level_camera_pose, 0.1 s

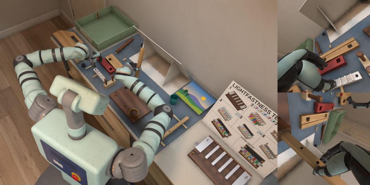R 4 1005 906, 77 46 44, -56 15 81, 11, tips 14 24 107, 17 48 105, 5 47 105. L -240 1039 961, 0 100 0, -53 0 -85, 36, tips 13 -15 105, 18 -63 105, 4 -64 105. Base. Camera 1192, 1 81 58, 100 -1 0
R501751477577546544444515581011t500500500i500500500m500500500 L440760490500600500447500415036t500500500i500500500m500500500 B500500500

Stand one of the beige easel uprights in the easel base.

R500754476577546544444515581000t500537485i500482492m499485491
